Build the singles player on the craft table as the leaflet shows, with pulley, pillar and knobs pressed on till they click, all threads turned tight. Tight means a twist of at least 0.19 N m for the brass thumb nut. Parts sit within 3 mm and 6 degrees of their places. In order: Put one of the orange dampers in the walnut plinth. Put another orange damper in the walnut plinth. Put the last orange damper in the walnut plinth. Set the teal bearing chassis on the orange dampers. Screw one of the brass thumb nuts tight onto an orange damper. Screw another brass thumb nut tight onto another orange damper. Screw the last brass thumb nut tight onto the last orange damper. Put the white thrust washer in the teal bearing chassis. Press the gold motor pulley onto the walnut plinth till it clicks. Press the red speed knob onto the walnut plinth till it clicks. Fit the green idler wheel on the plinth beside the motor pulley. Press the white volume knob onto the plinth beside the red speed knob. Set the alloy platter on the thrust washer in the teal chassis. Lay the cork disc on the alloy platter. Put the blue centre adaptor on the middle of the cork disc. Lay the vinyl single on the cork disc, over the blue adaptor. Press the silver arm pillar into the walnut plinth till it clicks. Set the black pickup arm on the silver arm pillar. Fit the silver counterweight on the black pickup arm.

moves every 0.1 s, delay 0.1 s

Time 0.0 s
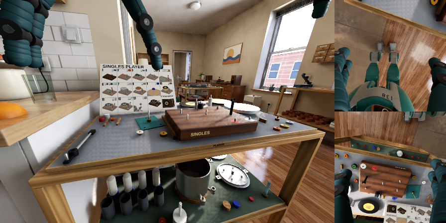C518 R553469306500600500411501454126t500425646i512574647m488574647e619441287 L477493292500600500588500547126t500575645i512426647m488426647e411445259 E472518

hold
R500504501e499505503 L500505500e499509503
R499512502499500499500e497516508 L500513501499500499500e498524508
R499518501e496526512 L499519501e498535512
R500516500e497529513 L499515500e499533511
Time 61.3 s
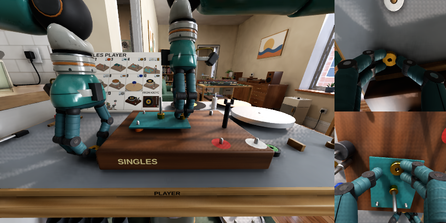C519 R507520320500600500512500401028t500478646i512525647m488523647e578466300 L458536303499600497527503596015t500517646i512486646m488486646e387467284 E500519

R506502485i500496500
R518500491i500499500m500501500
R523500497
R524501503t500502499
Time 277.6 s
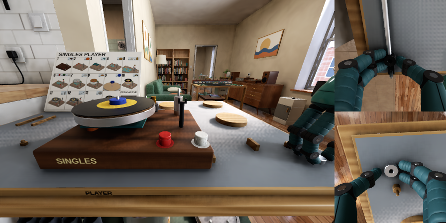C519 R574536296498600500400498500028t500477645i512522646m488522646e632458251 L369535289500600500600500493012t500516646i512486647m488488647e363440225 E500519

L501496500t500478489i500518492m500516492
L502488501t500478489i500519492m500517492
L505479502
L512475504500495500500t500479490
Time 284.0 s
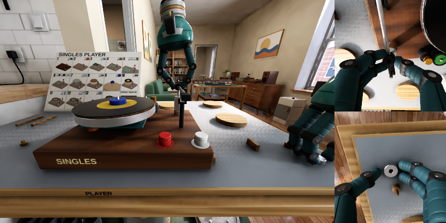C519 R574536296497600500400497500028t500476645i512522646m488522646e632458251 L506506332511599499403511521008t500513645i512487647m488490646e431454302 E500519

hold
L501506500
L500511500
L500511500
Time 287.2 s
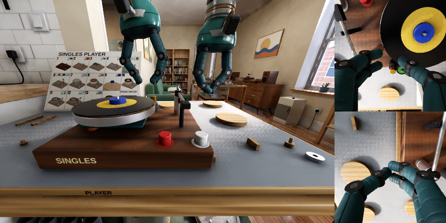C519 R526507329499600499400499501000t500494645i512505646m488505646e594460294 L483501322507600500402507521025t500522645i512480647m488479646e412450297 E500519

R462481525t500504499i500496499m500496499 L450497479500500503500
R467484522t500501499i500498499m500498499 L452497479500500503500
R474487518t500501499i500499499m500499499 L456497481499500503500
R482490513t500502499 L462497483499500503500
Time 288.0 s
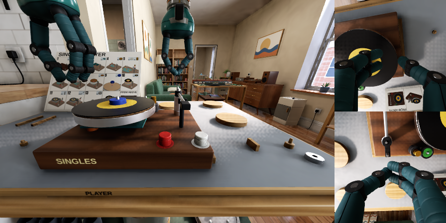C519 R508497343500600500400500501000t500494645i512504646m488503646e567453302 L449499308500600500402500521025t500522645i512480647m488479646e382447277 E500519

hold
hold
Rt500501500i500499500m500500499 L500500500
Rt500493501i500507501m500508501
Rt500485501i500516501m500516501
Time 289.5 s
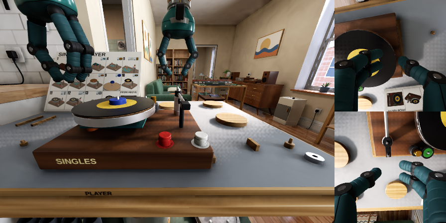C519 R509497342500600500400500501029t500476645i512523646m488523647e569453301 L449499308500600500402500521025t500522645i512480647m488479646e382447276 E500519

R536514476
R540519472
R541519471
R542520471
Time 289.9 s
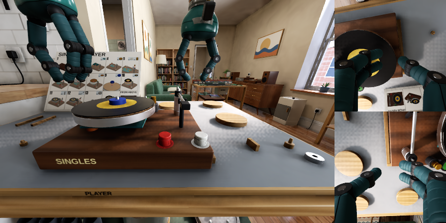C519 R524503331500600501400500501029t500476645i512523646m488523647e592457295 L449499308500600500402500521025t500522645i512480647m488479646e382447276 E500519

R542520472
R541520472499500501500
R541520472
R541520471
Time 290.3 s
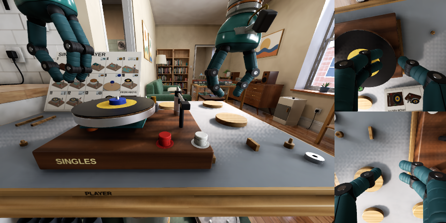C519 R542511318499600500400499501029t500476645i512523646m488523647e611460282 L449499308500600500402500521025t500522645i512480647m488479646e382447276 E500519

R541520471e537495461
R541520472500500501500
R540520473
R536517475
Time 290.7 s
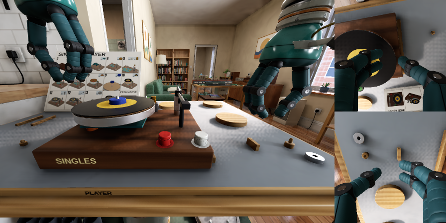C519 R558519307498600501400498500029t500476645i512523646m488523647e623459269 L449499308500600500402500521025t500522645i512480647m488479646e382447276 E500519

R532515478
R524512483
R517509488499500501500
R509505494
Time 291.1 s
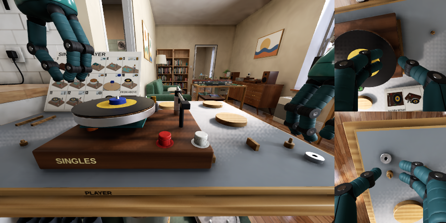C519 R573526296498600501400498500029t500476645i512523646m488523647e632454250 L449499308500600500402500521025t500522645i512480647m488479646e382447276 E500519

hold
R500500500
hold
hold
hold
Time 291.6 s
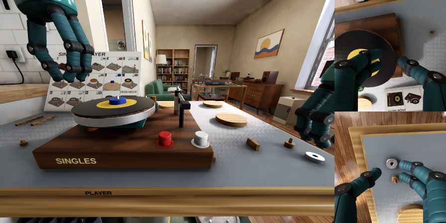C519 R574527295497600500400497500029t500476645i512523646m488523647e632453249 L449499308500600500402500521025t500522645i512480647m488479646e382447276 E500519

R499509500
R498517501
R498518501
R499514500
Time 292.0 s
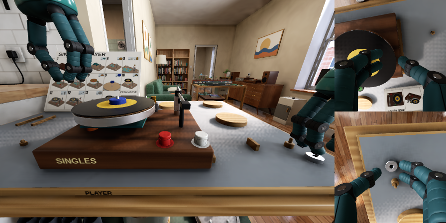C519 R574531296497600500400497500029t500476645i512523646m488523647e632455251 L449499308500600500402500521025t500522645i512480647m488479646e382447276 E500519

R500512500
R500509500
R500505500
hold
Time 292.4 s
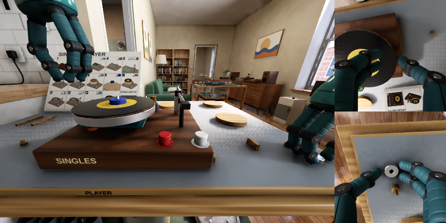C519 R574536296498600500400498500029t500477645i512523646m488523647e632458252 L449499308500600500402500521025t500522645i512480647m488479646e382447276 E500519

hold
R500501500500501500500t500504500i500496500m500495500
R500501500500502500500
R500501500500501500500i500496500m500495500
R499501500500499501500t500504500i500496500m500495500
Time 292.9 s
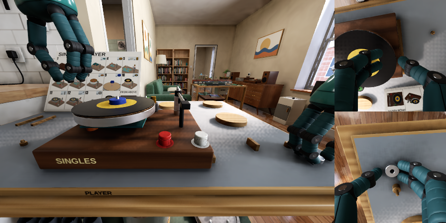C519 R574536296498600500400498502024t500478645i512520646m488519647e632458252 L449499308500600500402500521025t500522645i512480647m488479646e382447276 E500519

Rt500505500i500495500m500495500
R499501500m500495500
Rt500506500i500495500m500495500
Rt500506500i500495500m500495500
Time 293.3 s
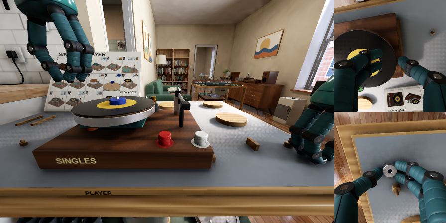C519 R574535296498600500400498501017t500480646i512515646m488514647e632458252 L449499308500600500402500521025t500522645i512480647m488479646e382447277 E500519

Rt500501500i500495500m500497500
Rt500504498i500499499m500498499
R499502500500501500500t500507497i500498498m500496498
Rt500511496i500496498m500494497
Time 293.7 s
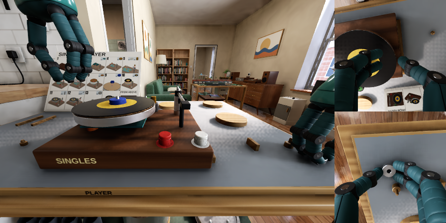C519 R574535296498600500400498501015t500480646i512513647m488512647e632458252 L449499308500600500402500521025t500522645i512480647m488479646e382447276 E500519

Rm500495498
hold
Rt500509497m500495498
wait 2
R499500500
R499498500
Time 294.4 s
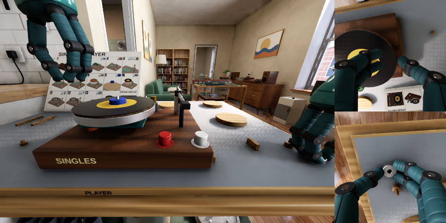C519 R574535296498600501400498502013t500481645i512513646m488511646e632458252 L449499308500600500402500521025t500522645i512480647m488479646e382447276 E500519

R500496500
R500492500
R500490500
R500493499
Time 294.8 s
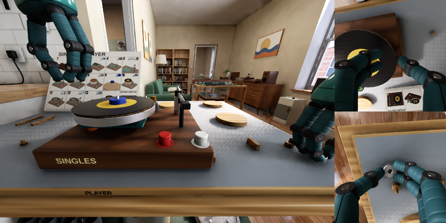C519 R574534296498600500400498502013t500482645i512513646m488512647e632457252 L449499308500600500402500521025t500522645i512480647m488479646e382447276 E500519

Rt500504499
R500500500t500502500i500498500m500497500
Rt500498503i500500502m500501502
Rt500500503i500498502m500499502
Rt500501502i500497501m500498501
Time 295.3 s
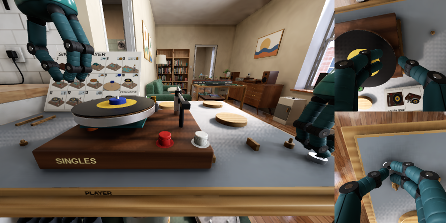C519 R574532296498600500400498502001t500489644i512509646m488506645e632456251 L449499308500600500402500521025t500522645i512480647m488479646e382447276 E500519

R499499501t500504500i500495500
Rt500506500
Rt500503499i500498499m500498499
Rt500504498i500497498m500497499
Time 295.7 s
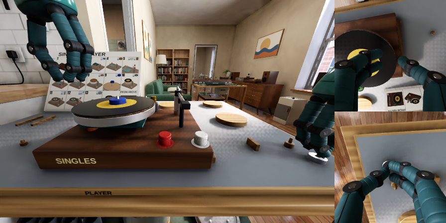C519 R573532296498600500400498502000t500492646i512505647m488505646e632456251 L449499308500600500402500521025t500522645i512480647m488479646e382447276 E500519

Rt500499499i500502499m500501500
Rt500490500i500511500m500511500
Rt500484501i500517501m500517501
Rt500485501i500516501m500516501
hold
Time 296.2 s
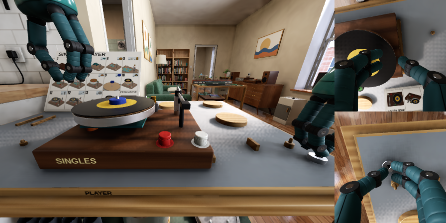C519 R573532296498600500400498502009t500485645i512512646m488512646e632456251 L449499308500600500402500521025t500522645i512480647m488479646e382447276 E500519

Rm500505500
hold
hold
hold
R500495500
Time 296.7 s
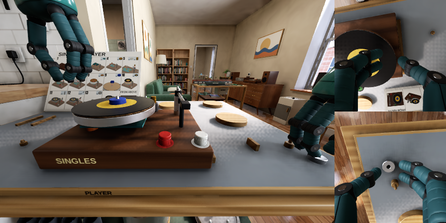C519 R573532296498600500400498502029t500476646i512522647m488522647e632456251 L449499308500600500402500521025t500522645i512480647m488479646e382447276 E500519

R500491500
R500493500
hold
hold
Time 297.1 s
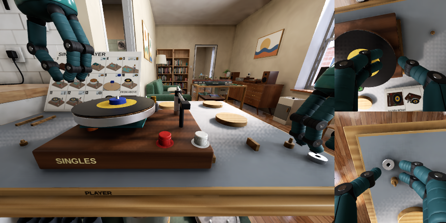C519 R573529296498600500400498502029t500476646i512523647m488522647e632455251 L449499308500600500402500521025t500522645i512480647m488479646e382447276 E500519

hold
Rt500493502i500507502m500508502
Rt500476505i500524504m500524504
Rt500464503i500536502m500537502
Rt500460498i500543498m500543498
Ri500531496m500531496
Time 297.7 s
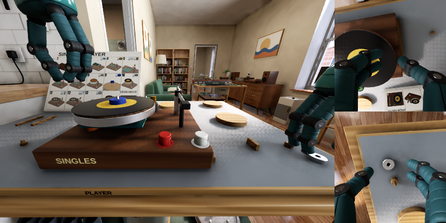C519 R573529296498600500400498502083t500449650i512549651m488550651e632455251 L449499308500600500402500521025t500522645i512480647m488479646e382447276 E500519

Rt500482496
hold
hold
Rt500503499i500497499m500497499
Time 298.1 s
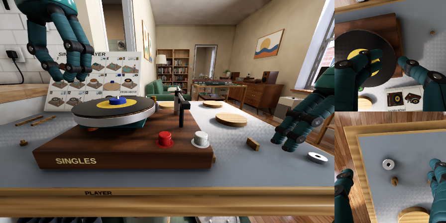C519 R573529296498600500400498502126t500426646i512573647m488573647e632455251 L449499308500600500402500521025t500522645i512480647m488479646e382447276 E500519

Rt500512500i500489500m500488500
Ri500489500
Rt500510499i500489499m500490499
Rt500507499i500489499m500490499
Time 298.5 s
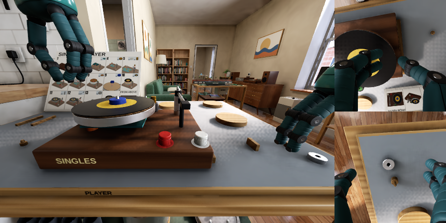C519 R573529296498600500400498502111t500435646i512564647m488563647e632455251 L449499308500600500402500521025t500522645i512480647m488479646e382447276 E500519

Rt500506500i500489500m500489500
Rt500506500i500488500m500488500
Rt500506500i500487497m500488498
Rt500507500i500488493m500488494
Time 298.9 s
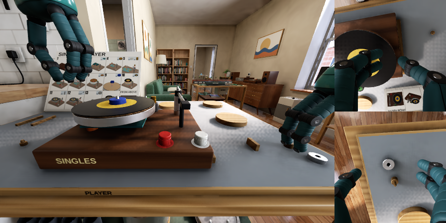C519 R573529296498600500400498502091t500443646i512551647m488551647e632455251 L449499308500600500402500521025t500522645i512480647m488479646e382447276 E500519

Rt500508500i500487486m500487488
Rt500509499i500488487m500488486
Rt500509495i500489491m500489490
Rt500510491i500497496m500491495
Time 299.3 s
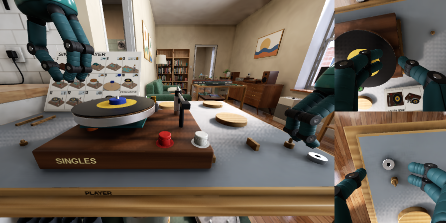C519 R573529296498600500400498502064t500452646i512533634m488534636e632455251 L449499308500600500402500521025t500522645i512480647m488479646e382447276 E500519

Rt500510488i500497499m500497498
Rt500512488i500496500m500497499
Rt500510492i500496500m500498500
Rt500508496
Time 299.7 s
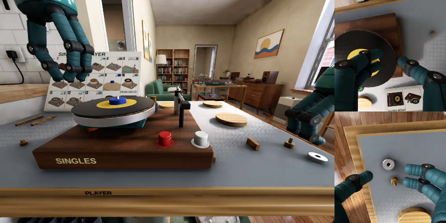C519 R573529296498600500400498502041t500468632i512527631m488526630e632455251 L449499308500600500402500521025t500522645i512480647m488479646e382447276 E500519

Rt500496504m500499500
Rt500497503i500497499m500497499
Rt500503499i500500501m500499500
Ri500501500m500501500
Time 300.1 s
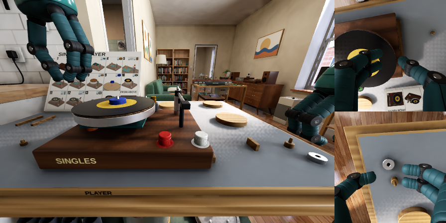C519 R573529296498600500400498502038t500468633i512524630m488524630e632455251 L449499308500600500402500521025t500522645i512480647m488479646e382447276 E500519

Ri500501500m500501500
Rm500501500
hold
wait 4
R502509499500498499500
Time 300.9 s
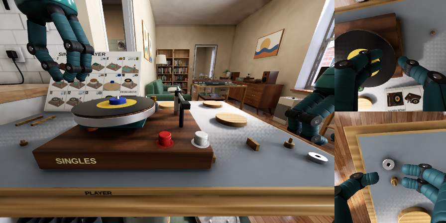C519 R573529296498600500400498502033t500474629i512525630m488525630e632455251 L449499308500600500402500521025t500522645i512480647m488479646e382447276 E500519

R503519498500497499500
R502521498500497499500
R501516500
R500513500
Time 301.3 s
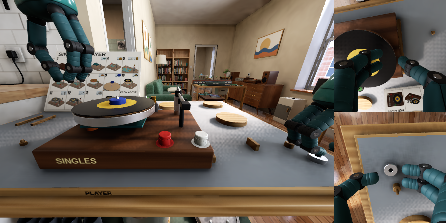C519 R574536295500600500400500498033t500474629i512525630m488525630e632459252 L449499308500600500402500521025t500522645i512480647m488479646e382447276 E500519

R500510500
R500506500
hold
hold
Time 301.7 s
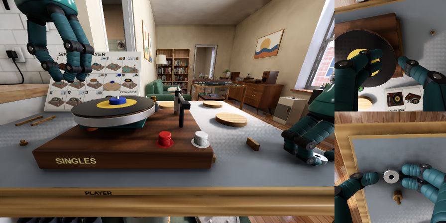C519 R574540295500600500400500498033t500474629i512525630m488525630e632460253 L449499308500600500402500521025t500522645i512480647m488479646e382447276 E500519

hold
R500500500
R500501500
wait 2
Rt500499500
hold
Rt500504500i500496500m500496500
Ri500495500m500495500
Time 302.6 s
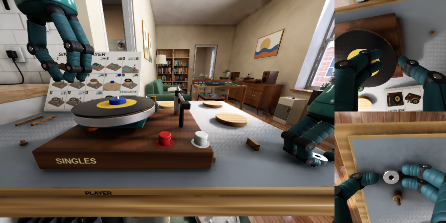C519 R574540295500600500400500498033t500474629i512524630m488524630e632460253 L449499308500600500402500521025t500522645i512480647m488479646e382447276 E500519

R500500500500501500500t500504500
Rt500503500i500495500m500495500
R500500500500499500500i500495500m500495500
R500500500500499500500t500503500i500495500m500495500
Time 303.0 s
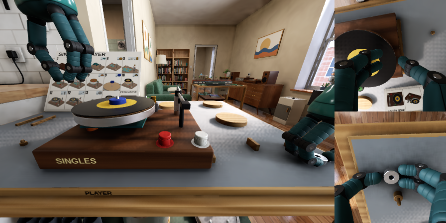C519 R574540295500600500400500498023t500479629i512519630m488519630e632460253 L449499308500600500402500521025t500522645i512480647m488479646e382447276 E500519

R500500500500501500500t500503500i500495500m500495500
Rt500504500i500495500m500495500
R500500500500499500500t500501500i500495500m500495500
R500501500500499500500i500500499m500500499
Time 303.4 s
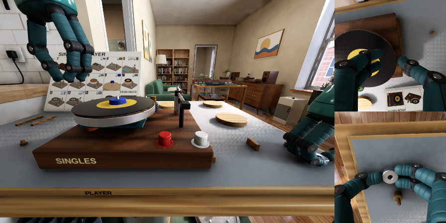C519 R574540295500600500400500498015t500481630i512514631m488514631e632460253 L449499308500600500402500521025t500522645i512480647m488479646e382447276 E500519

R500501500500501500500t500502499i500499499m500499499
Rt500503498
R500500500500499500500t500504498i500497499m500497499
hold
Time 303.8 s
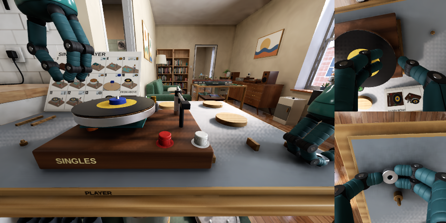C519 R574540295500600500400500499016t500481629i512514630m488514630e632460253 L449499308500600500402500521025t500522645i512480647m488479646e382447276 E500519

Rt500503499
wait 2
R500499500
R500497500
R500495500
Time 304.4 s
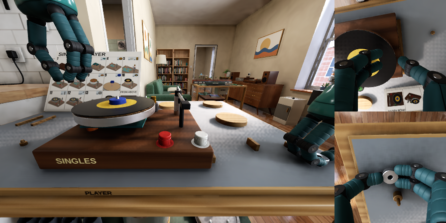C519 R574540295500600500400500498015t500482629i512514631m488514631e632460253 L449499308500600500402500521025t500522645i512480647m488479646e382447276 E500519

R500494500
R500493500
R500492500
R500491500
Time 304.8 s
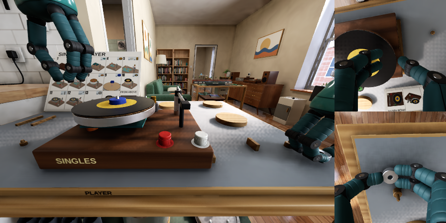C519 R574537295500600500400500498015t500482629i512514631m488514631e632459252 L449499308500600500402500521025t500522645i512480647m488479646e382447276 E500519

R501491500
R501491500
R500491500
hold
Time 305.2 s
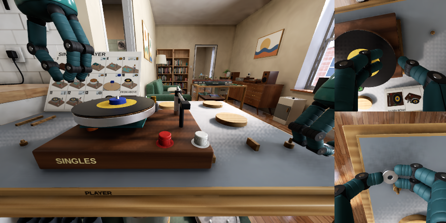C519 R575533295500600500400500498015t500482629i512514631m488514631e632457251 L449499308500600500402500521025t500522645i512480647m488479646e382447276 E500519

hold
R500500500
hold
R499499500
R496492503
R491484507
